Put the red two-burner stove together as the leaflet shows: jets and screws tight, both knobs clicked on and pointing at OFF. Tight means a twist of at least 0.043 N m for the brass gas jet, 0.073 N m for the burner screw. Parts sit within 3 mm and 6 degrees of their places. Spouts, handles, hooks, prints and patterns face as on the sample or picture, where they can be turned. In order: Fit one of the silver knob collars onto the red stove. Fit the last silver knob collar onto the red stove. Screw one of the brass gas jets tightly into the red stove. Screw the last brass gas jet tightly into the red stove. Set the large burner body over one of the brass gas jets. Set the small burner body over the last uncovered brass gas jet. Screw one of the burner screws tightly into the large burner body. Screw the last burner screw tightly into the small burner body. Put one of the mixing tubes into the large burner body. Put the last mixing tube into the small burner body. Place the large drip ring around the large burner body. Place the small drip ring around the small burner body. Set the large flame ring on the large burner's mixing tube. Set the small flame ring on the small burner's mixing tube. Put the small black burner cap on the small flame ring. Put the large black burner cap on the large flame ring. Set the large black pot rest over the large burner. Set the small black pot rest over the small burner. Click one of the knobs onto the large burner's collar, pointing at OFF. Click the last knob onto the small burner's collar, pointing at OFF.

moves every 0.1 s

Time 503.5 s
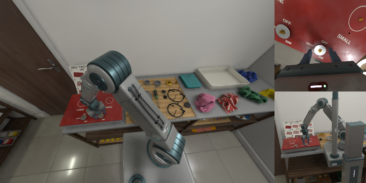C551 R426671326500600500576500565058e478545301

R515469516500495500500
R529482529500491500500
R537494539499488500500
R539501541499487500500
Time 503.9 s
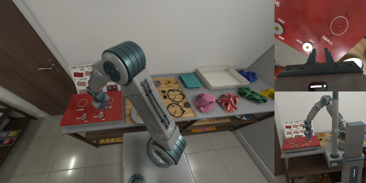C551 R437662338500600500567500574028e488540304

R540505542500487500500
R540506542500487500500
R540506541500487500500
R540505541500487500500
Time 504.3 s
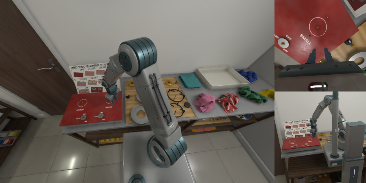C551 R454664355500600499552501585028e497541314

R540505542501487500500
R540505542501487500500
R540506542500487500500
R539506541500487500500
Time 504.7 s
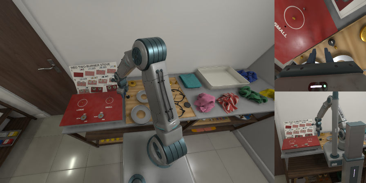C551 R468666370500600499537501593028e506543323

R538508539500488500500
R534512535501489500500
R524519526501492500500
R514524516500495500500
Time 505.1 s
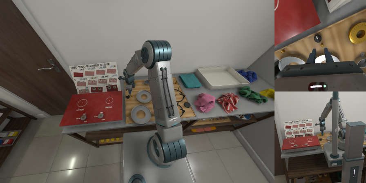C551 R482671384500600500523500597028e514549332

R506521507
R502516502
R501511500
R500509499
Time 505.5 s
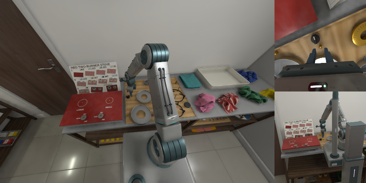C551 R484679386500600499521501598028e514554337

R500505500
hold
hold
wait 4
R500508500501500500500
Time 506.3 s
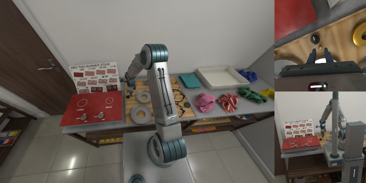C551 R484680386500600499521500598028e514554337

R500515500
R500518499
R501515500
R501513500
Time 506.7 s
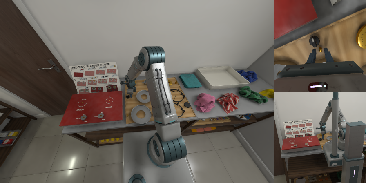C551 R484687385500600500521500598028e512558340

R500511500
R500507500
R500503500
hold
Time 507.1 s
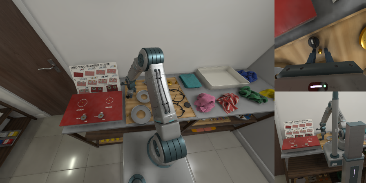C551 R484690386500600500521500598028e512560341

R500500500500500500472
hold
hold
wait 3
R500484500
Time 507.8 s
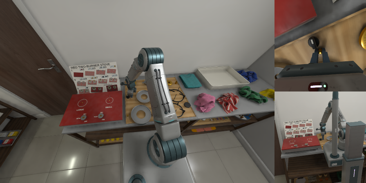C551 R484690386500600500521500598013e512560341

R497467499
R488456497500497500500
R478456493500494500500
R465464491500491500500
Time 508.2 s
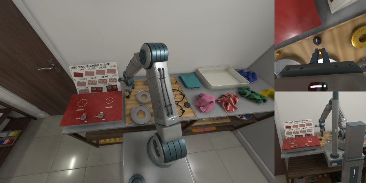C551 R479674384500600500517500599013e513551334

R456474488500489500500
R449485486500488500500
R447491486500488500500
R447494485500487500500
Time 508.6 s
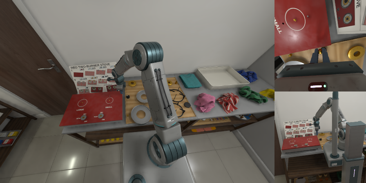C551 R463667380500600501503499600013e505550330

R447495485500487500500
R447496485500487500500
R447496485500487501500
R447496485500487501500
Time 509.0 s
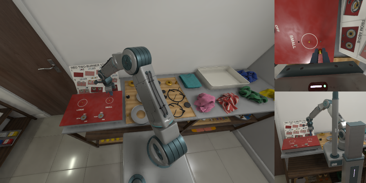C551 R438665373500600500483500598013e495554329

R447496485500487500500
R446496485500487500500
R447496485500487500500
R447496486500487501500
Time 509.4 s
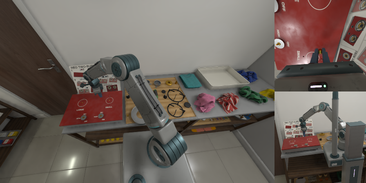C551 R416663367500600500465500594013e483562328

R447496486500487501500
R447496485500487501500
R447496485500487500500
R450497486500488500500
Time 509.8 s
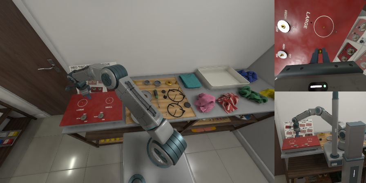C551 R394661361500600500448500585013e469574326

R455499488500489500500
R465504491500491501500
R474509494501494501500
R486511497501497501500
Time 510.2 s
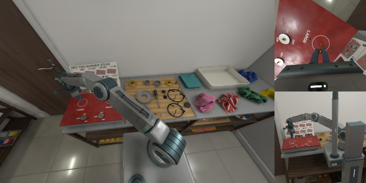C551 R379663357500600500437500578013e458588321

R495511499
R500509500
R501509500
hold
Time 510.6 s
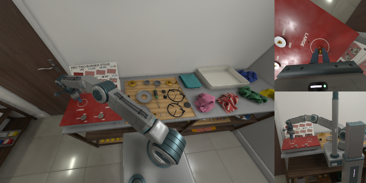C551 R377667357499600500437499577013e457591321

R500502500
hold
hold
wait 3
R500500500
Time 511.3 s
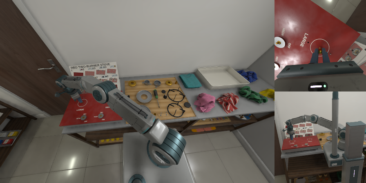C551 R377668357499600500437499577013e456592321

R501502500500499499500
R501504499
R501506499500500499500
R501505499
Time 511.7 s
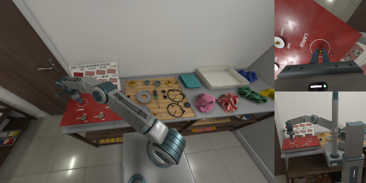C551 R378669357501600500436500577013e456593321

R501505500
R501505500
R501506500
R500505500
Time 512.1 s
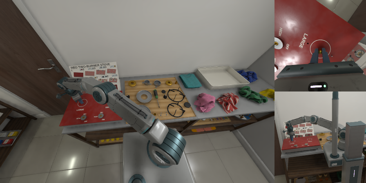C551 R378672357501600500436500577013e456593321

R500505500
R500504500
R500500500
hold
hold
